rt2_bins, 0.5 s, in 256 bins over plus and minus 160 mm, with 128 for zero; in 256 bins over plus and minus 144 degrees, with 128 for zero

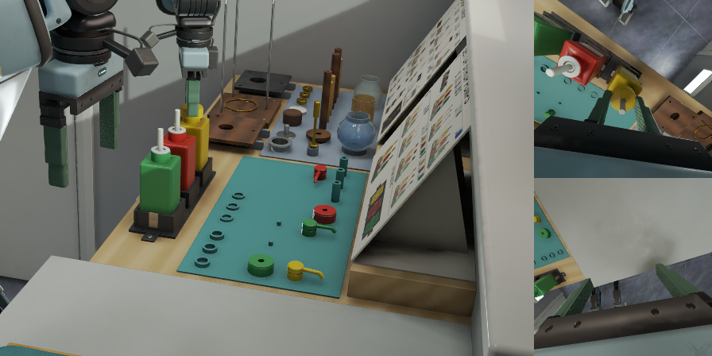R 443 -263 309, 0 0 -100, 0 -100 0, 110. L 342 332 154, 0 0 -100, -44 90 0, 41. Base. Camera 887 -1062 717, -24 87 -43, 95 30 6

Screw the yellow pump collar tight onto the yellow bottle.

0 128 128 128 128 128 128 0 128 128 128 129 128 81 182 128 128 128
